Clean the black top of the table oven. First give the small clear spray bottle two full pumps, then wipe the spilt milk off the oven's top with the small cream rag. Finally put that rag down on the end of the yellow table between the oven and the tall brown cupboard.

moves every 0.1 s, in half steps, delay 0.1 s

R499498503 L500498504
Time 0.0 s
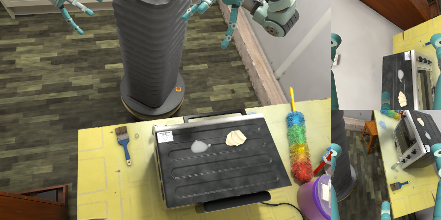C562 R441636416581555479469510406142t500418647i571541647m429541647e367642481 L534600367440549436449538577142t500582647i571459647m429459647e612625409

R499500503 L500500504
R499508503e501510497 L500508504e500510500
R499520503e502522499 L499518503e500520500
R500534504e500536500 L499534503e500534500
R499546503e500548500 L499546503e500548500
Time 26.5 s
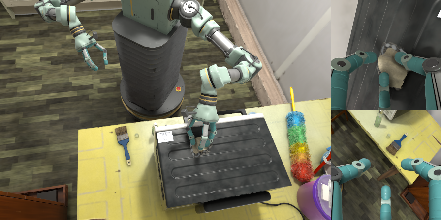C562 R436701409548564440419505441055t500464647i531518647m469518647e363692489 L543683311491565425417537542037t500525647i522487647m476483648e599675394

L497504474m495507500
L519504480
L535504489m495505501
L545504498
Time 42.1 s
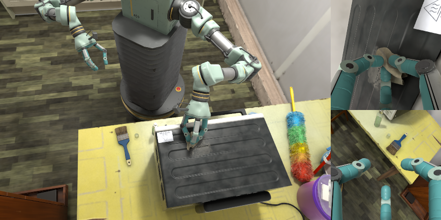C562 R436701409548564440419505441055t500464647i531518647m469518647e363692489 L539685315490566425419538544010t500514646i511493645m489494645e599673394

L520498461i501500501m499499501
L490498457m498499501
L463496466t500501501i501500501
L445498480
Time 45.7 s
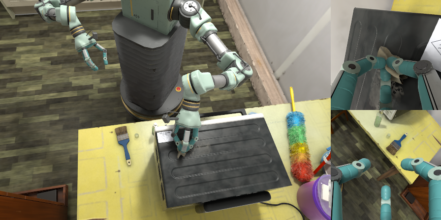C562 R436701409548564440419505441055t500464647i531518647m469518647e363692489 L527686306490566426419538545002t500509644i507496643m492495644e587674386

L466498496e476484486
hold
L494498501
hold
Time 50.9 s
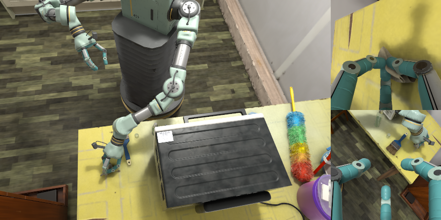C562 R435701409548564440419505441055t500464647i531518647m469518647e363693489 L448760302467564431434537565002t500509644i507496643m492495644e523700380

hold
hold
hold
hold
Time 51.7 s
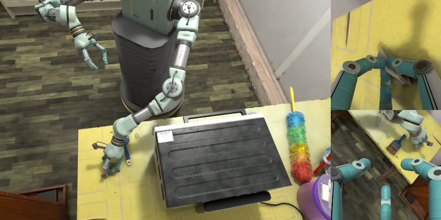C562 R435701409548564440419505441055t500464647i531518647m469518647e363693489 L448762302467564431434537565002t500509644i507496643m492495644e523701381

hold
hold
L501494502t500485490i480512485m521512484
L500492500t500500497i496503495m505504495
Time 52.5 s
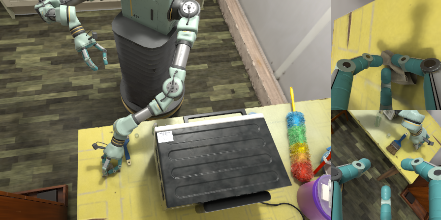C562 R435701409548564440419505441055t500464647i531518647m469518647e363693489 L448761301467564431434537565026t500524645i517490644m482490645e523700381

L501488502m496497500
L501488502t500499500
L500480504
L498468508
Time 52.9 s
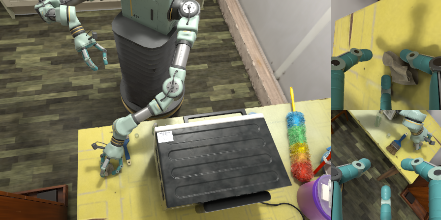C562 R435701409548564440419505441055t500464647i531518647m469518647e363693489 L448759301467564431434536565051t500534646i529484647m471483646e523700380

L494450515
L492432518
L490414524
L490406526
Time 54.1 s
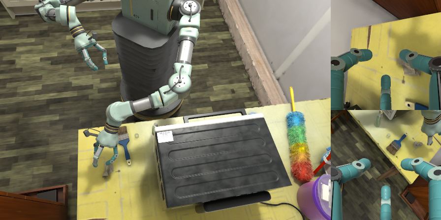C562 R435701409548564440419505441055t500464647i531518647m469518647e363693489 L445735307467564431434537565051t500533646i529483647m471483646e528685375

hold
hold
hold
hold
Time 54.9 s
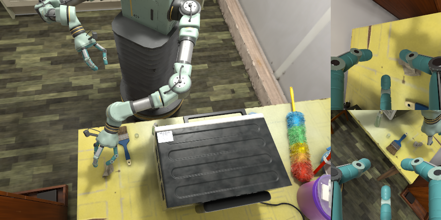C562 R435701409548564440419505441055t500464647i531518647m469518647e363693489 L445735307467564431434537565051t500533646i529483647m471483646e528685375

hold
hold
hold
hold
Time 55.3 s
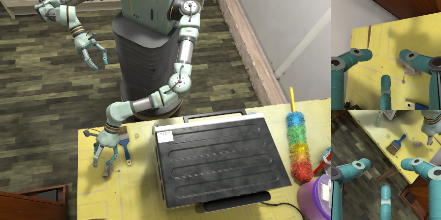C562 R435701409548564440419505441055t500464647i531518647m469518647e363693489 L445735307467564431434537565051t500533646i529483647m471483646e528685375

done
